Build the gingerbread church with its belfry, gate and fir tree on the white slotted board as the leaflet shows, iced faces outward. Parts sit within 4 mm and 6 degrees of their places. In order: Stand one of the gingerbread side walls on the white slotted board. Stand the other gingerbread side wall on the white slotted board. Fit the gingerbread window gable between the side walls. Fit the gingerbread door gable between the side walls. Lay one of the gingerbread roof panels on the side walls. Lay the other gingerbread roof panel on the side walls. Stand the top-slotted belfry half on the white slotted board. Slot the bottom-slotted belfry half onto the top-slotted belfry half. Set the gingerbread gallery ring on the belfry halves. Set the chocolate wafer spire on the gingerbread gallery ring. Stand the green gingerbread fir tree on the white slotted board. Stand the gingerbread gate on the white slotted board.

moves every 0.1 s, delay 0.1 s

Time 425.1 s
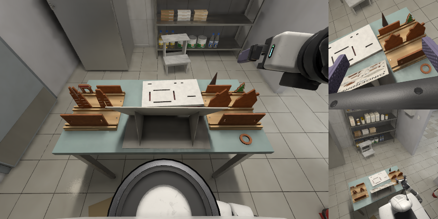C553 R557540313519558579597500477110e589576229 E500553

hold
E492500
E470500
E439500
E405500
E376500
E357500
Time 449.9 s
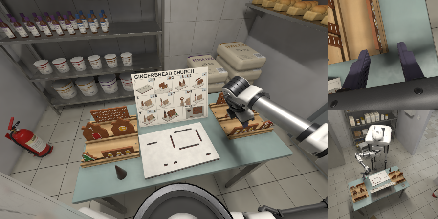C547 R587619342549587511520501402042e595562252 E519547

R517536515
R514526508
R508513503
R503505501
hold
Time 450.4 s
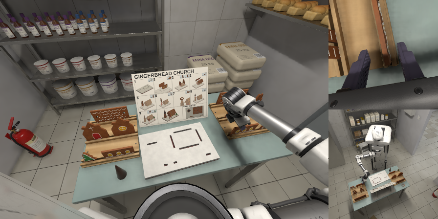C547 R594633348549586511520501402042e595571257 E519547

hold
R503506501
R506512502500499500500
R508516502
R508515501
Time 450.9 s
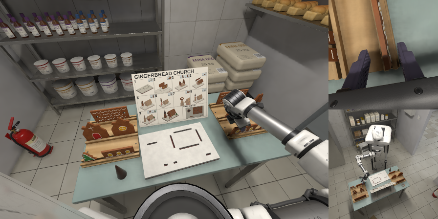C547 R596637348549587512521501402042e595573256 E519547

R507514501
R507513501
R507512502
R507511501
R505510501
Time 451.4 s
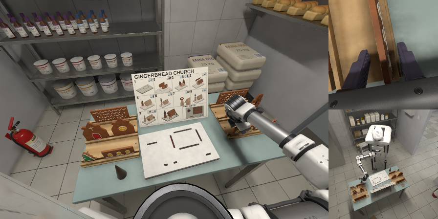C547 R599644349549587511521501402042e595576256 E519547

R504509501
R503505501
hold
hold
R500500500500500500466
hold
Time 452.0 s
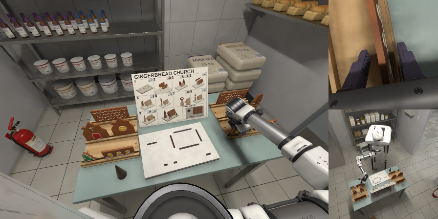C547 R601646349549586512521501402042e595578257 E519547

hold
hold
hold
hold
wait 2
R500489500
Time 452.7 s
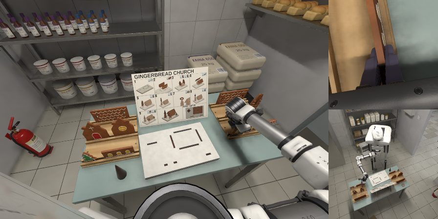C547 R601647349549586511521501402008e595578257 E519547

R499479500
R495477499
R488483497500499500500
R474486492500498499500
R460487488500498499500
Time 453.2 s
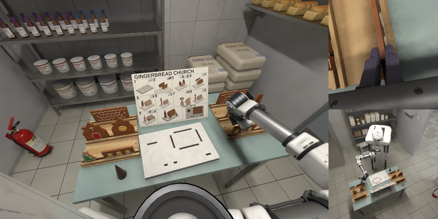C547 R599639349549586512522501402009e595573256 E519547

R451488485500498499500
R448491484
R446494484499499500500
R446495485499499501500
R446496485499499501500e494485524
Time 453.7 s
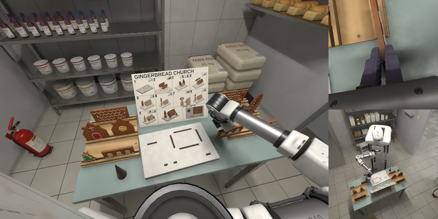C547 R574633341550586514525501403007e595571258 E519547

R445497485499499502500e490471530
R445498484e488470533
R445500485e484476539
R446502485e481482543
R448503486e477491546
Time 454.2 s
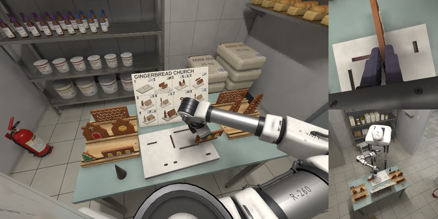C547 R543632332548587514526501404007e587558278 E519547

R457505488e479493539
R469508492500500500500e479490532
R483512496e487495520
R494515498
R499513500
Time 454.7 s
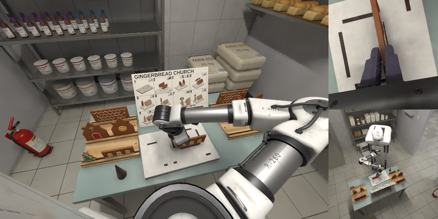C547 R527635327549586514526501403008e580555292 E519547

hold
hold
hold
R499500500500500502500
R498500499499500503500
